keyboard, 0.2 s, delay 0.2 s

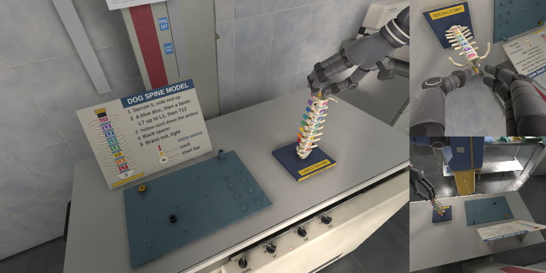R 318 323 538, -44 83 33, -90 -41 -15, 26, tips 0 -25 177, 15 23 178, -15 23 178. Base. Camera 616, -6 67 74, 100 9 0

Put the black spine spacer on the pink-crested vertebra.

> d8 r22 s6
